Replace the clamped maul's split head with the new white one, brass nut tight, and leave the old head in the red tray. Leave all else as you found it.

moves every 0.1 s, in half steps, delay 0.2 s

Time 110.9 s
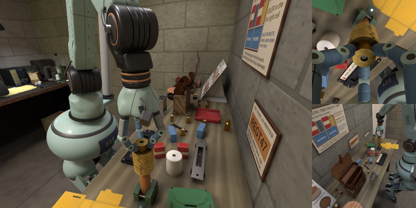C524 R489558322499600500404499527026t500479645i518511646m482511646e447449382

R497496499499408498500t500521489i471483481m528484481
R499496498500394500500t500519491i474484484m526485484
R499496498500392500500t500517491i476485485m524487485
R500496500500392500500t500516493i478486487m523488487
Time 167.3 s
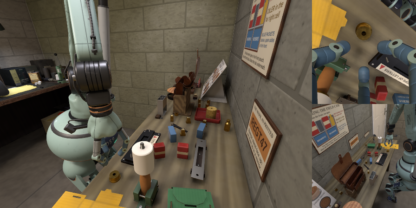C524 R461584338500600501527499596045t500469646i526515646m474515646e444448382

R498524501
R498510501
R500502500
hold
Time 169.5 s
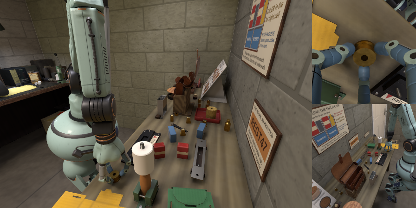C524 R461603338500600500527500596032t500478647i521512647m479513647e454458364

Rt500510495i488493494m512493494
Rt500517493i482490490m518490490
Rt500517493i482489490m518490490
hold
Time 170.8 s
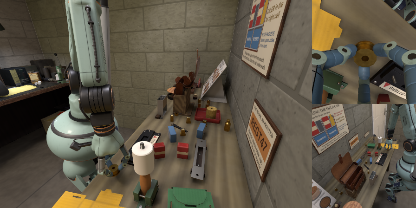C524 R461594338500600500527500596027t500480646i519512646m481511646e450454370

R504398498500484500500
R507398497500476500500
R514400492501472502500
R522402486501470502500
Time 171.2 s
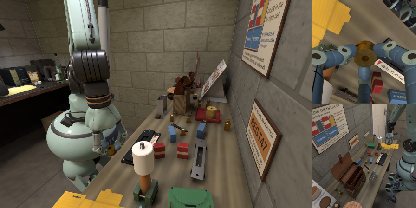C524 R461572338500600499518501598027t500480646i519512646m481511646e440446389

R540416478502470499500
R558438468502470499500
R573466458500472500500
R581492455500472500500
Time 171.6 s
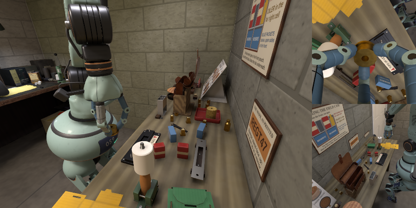C524 R467552334500600500496500600027t500480646i519512646m481511646e434443400

R572508461500470500500
R560510467499472498500
R542508477499478498500
R527506486499484498500
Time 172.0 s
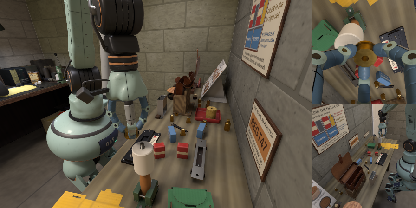C524 R484551325499600500473500596027t500480646i519512646m481511646e441446390

R512502492
R504500498500498500500
Rt500514493i483488490m518490490
hold
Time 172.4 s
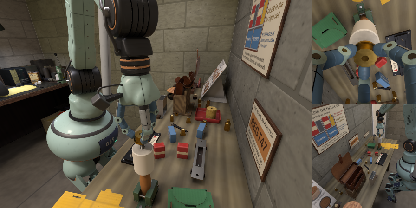C524 R489552322500600500464500593027t500480646i519512646m481511646e445448385

hold
R498504496
R498510495
R498514496
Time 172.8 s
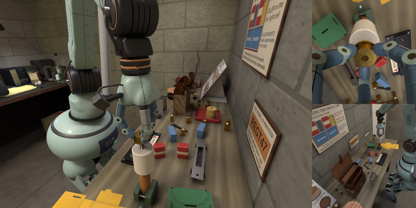C524 R489552322500600500464500593027t500480646i519511646m481511646e445448385

R498516501
R499514503
R499512503
hold
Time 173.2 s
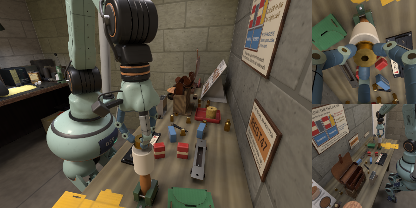C524 R489555322500600500464500593027t500480646i519511646m481511646e446448383

R498502501
hold
hold
R498502501500546500500
R498502501502592499500
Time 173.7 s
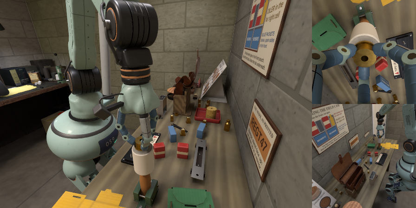C524 R489556322500600500464500593027t500480646i519511646m481511646e446449383

R498502501502608499500
R498502501500610500500
R499500503500610500500
R499500503500610500500
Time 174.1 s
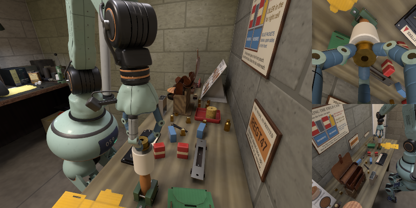C524 R489556322500600500528500596027t500480646i519510646m481511646e446449383

R498502501502610499500
R500502500502610499500
R500500500500612500500
R501500502500610500500
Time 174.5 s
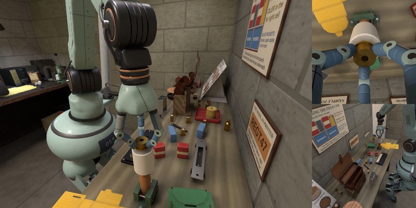C524 R488556322500600500590500544027t500480646i520510646m481511646e446448383

R501502502502608499500
R500502500502608499500m517489491
R500500500500608500500
R502500499500610500500
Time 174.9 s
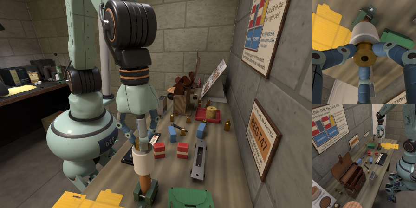C524 R488556322500600500593500463027t500480646i520510646m481511646e446449383

R502500499500608500500
R500500500500610500500
R499500498499610498500
R499500498499610498500
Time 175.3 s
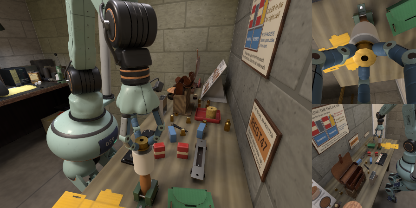C524 R488556322500600500535501406027t500480646i520510646m481511646e446449383

R499500498500608500500
R499500498500608500500
R499500498500608500500i482491491m516489491
R499500498500610500500
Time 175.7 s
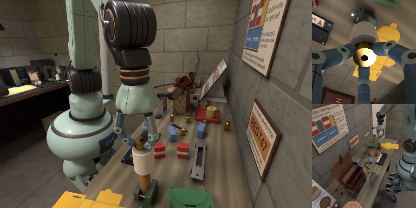C524 R488556322500600500454500411027t500479646i520510646m481511646e446448383

R499500498500610500500
R499500498500608500500
R497500499500608500500
R497500499500610500500
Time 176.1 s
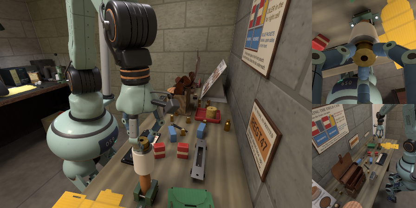C524 R489556322500600500403500474027t500479646i519510646m481510646e446448383

R497500499500610500500
R498500501500604500500
R498500501501562502500
R498500501501522502500
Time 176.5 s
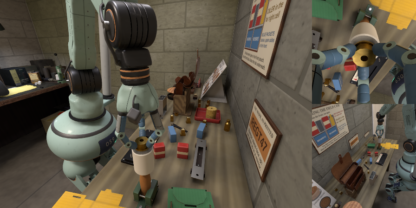C524 R489556322501600500415501553027t500479646i519511646m480510646e446448383

hold
hold
R498502501500496500500t500512496i487492494m513493494
R498502501500492500500t500504498i496497498m505497498
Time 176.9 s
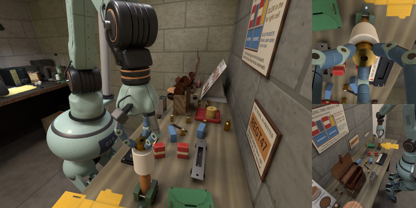C524 R489556322500600500427500568027t500479646i519511646m480510646e446449383

R498500501500490500500t500499500i501500500m499501500
R498502501500482500500t500497500i503502500m498502500
R500502500500448500500t500496500i504502500m497503500
R500500500501410502500m498502500
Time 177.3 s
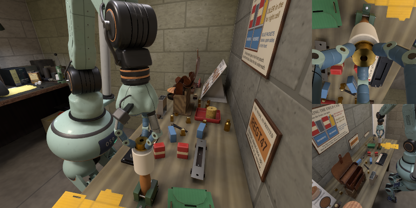C524 R488556322500600499423501564030t500477647i520511646m479510646e446448383

R500500500501394502500i501501500m499501500
R500500500500390500500t500499500i501501500
R500498500500390500500t500499500m500501500
R500498500500390500500t500499500
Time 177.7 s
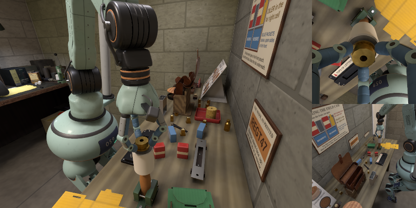C524 R488557322500600500400500503036t500474647i523513646m477512646e446449383

R500500500500390500500i501500501m499501501
R500500500500392500500
R500500500500390500500
R500500500500392500500
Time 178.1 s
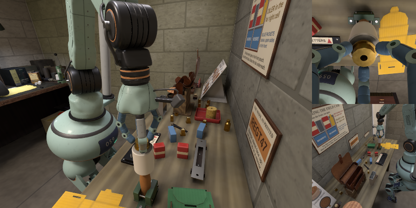C524 R488556322500600500431500428038t500473647i524514646m477513646e446449383

R500500500500392500500
R500500500500392500500
R499500498500392500500
R499500498500392500500
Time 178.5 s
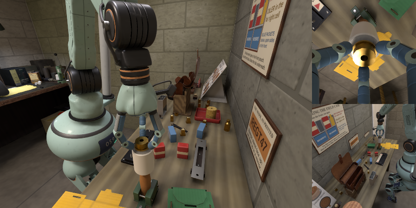C524 R488556322500600500507500400039t500473647i524513647m476514647e446448383

R500500500501390502500
R501500502501390502500
R500500500500392500500
R500498500499392498500
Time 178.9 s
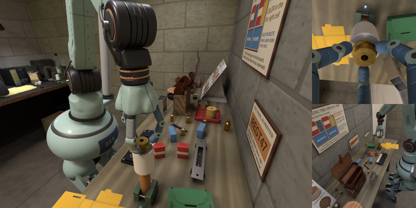C524 R488556322500600500579500439039t500473647i524513647m476514647e446449383

R500498500500392500500
R500500500498390501500
R500500500498390501500
R500500500500392500500
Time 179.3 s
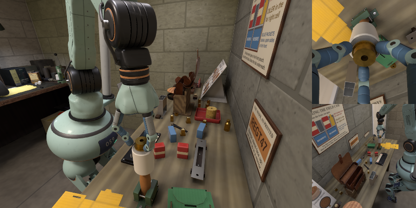C524 R488556322500600500599500516039t500473647i524513647m476514647e446449383

R500500500500394500500
R500500500500390500500t500505500i495497500m505497500
R500500500500390500500
R500500500500398500500t500505500i495497500m505497500
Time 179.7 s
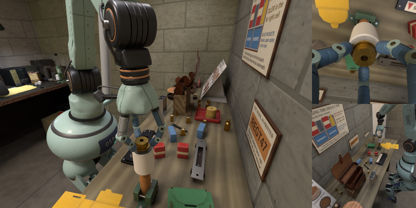C524 R488556322500600500555500584039t500473647i524513647m476514647e446449383

R500500500500440500500t500505500i495497500
R500500500498486501500t500502500i498499499m503499499
R500500500498510501500t500507497i491495495m511495495
R500500500500526500500t500512494i485491491m517491491
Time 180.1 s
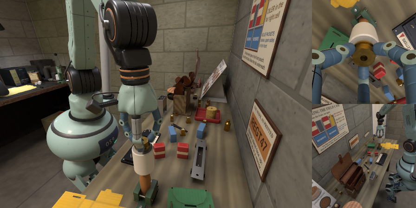C524 R488556322500600500500500600030t500478647i520511648m479511648e446449383

R500500500502558499500i486491492m516492492
R500500500500592500500t500510495i486493493m514492493
R500498500500604500500t500511495i485493493m515491493
R500498500500608500500t500512495i483491492m516489492
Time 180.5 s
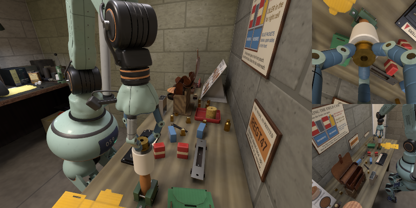C524 R488556322500600500533500594027t500479646i519510646m481512646e446449383

R500500500500608500500t500514494i481491490m518488490
R500498500500608500500i480490490m519488490
R500498500500608500500
R500500500500608500500
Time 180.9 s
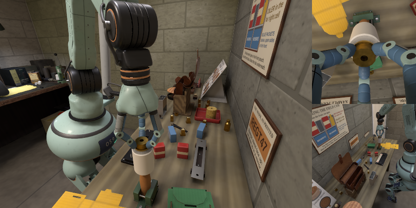C524 R488556322500600500591500541027t500479646i519510646m481511646e446449383

R500498500500608500500
R500498500500610500500
R500500500499608498500
R500498500499606498500
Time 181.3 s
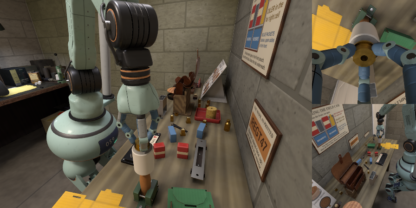C524 R489556322499600500592501460027t500479646i519510646m482511646e446449383

R499498498500606500500
R499500498502608499500i480491489m518487489
R500500500500608500500
R498500501500608500500
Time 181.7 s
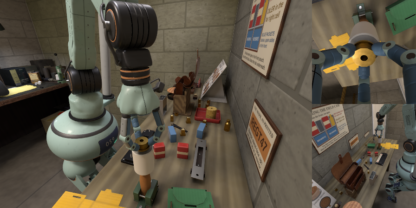C524 R489556322500600500533500405027t500479646i519510646m482511646e446449383

R498498501500608500500
R498498501500608500500
R500500500500606500500
R500500500500610500500
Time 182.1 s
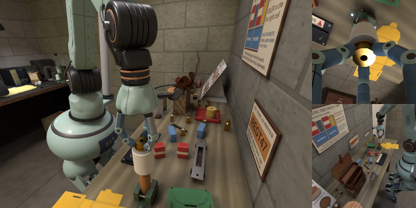C524 R489556322500600500453500412027t500479646i519510646m481510646e446449383

R498498501500608500500
R498498501500608500500
R500500500500608500500
R500500500500608500500
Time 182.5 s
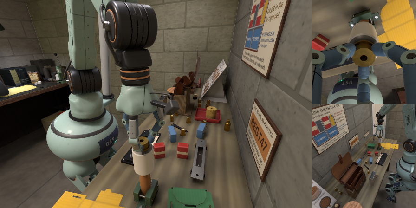C524 R489557322500600500403500475027t500478646i519510646m481510646e446449383

R500498500500606500500
R500500500500600500500
R500500500500562500500
R500498500500522500500
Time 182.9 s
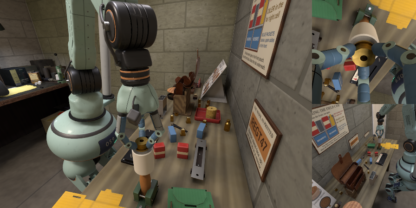C524 R489557322500600500416500554027t500479646i519510646m481510646e446449383

Rt500515493i480491490m518488490
hold
Rt500512495i485493493m514491493
R500500500500496500500t500504499i495498498m505497498
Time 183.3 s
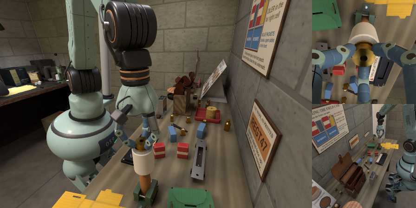C524 R488557322500600500427500568027t500479646i519510646m481510646e446449383

R500500500500494500500t500499500i501500500m499500500
R500500500500492500500t500497500i503501500m498501500
R500500500500482500500t500495500i504502500m496502500
R500500500498446501500
